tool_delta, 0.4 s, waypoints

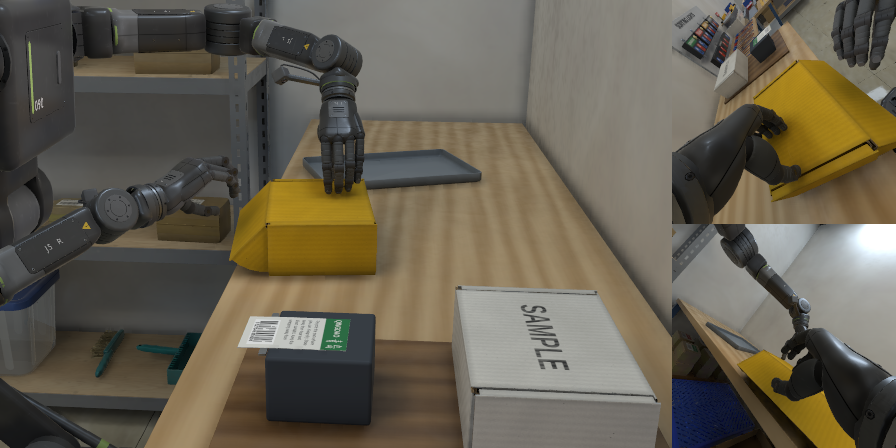R -195 399 1323, 56 56 61, 38 -83 42, 44, tips 15 27 125, 21 87 125, 4 84 125, -13 61 121, -28 66 109. L -6 384 1385, 1 100 -1, -4 1 100, 62, tips 15 -9 124, 21 -85 126, 4 -86 125, -12 -86 122, -28 -88 109. Base. Camera 1302, 0 32 95, 100 -1 0

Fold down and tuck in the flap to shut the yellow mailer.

R518523527496488508494t500506500i500500500m500500500r500492500l500490500 L502502508499501500502t500499500i500501499m498495501r500500500l500501500 B500500500
